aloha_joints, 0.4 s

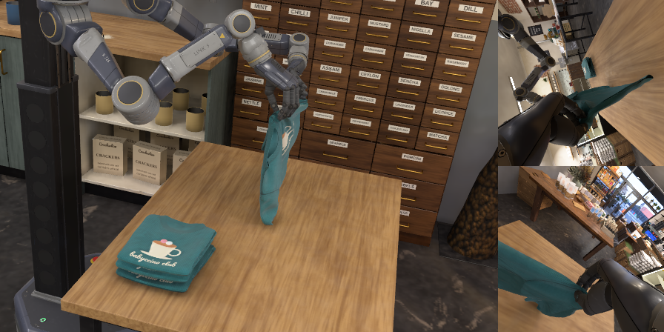R joints 23 68 -47 79 34 -90 29, 636 -152 1129, 2 0 -100, 100 2 2, 2, tips 16 42 121, 20 59 125, 4 59 124, -13 55 122, -28 56 109. L joints 40 63 -55 46 115 -85 -158, 638 199 1050, 69 -56 -46, 63 78 0, 0, tips 17 -44 122, 22 -59 126, 4 -53 123, -12 -52 122, -27 -53 109. Torso joints 663. Base. Camera 884 -1492 1642, -20 87 -44, 96 27 9
[0.700, 1.094, -0.964, 0.796, 2.006, -1.481, -2.761, 0.00, 0.017, -0.044, 0.122, 0.022, -0.059, 0.126, 0.004, -0.053, 0.123, -0.012, -0.052, 0.122, -0.027, -0.053, 0.109, 0.394, 1.195, -0.820, 1.371, 0.586, -1.576, 0.508, 0.02, 0.016, 0.042, 0.121, 0.020, 0.059, 0.125, 0.004, 0.059, 0.124, -0.013, 0.055, 0.122, -0.028, 0.056, 0.109, 0.663, 0.000, 0.000, 0.000]

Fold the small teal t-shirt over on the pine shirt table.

[0.731, 1.060, -0.986, 0.837, 2.000, -1.468, -2.767, 0.00, 0.018, -0.059, 0.115, 0.020, -0.045, 0.121, 0.004, -0.051, 0.122, -0.012, -0.052, 0.122, -0.027, -0.054, 0.109, 0.423, 1.139, -0.838, 1.441, 0.564, -1.583, 0.523, 0.00, 0.017, 0.056, 0.115, 0.020, 0.048, 0.121, 0.005, 0.055, 0.123, -0.013, 0.055, 0.122, -0.028, 0.056, 0.109, 0.663, 0.000, 0.000, 0.000]
